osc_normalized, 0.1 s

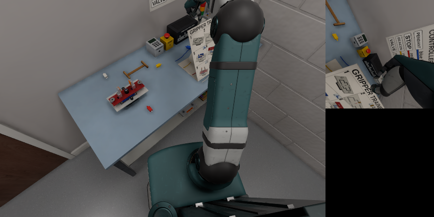R 748 -126 299, 13 -49 -86, 87 48 -14, 18, tips 15 24 124, 15 70 125, 7 43 74. Base. Camera 5 163 751, 48 -8 -87, -15 -99 0

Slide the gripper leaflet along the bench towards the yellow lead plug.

[0.071, -0.126, -0.003, -0.051, -0.013, 0.017, 0.64, 0.000, 0.000, 0.000, 0.000, 0.000, 0.000, 0.000, 0.000, 0.000, 0.000, 0.000, 0.000]
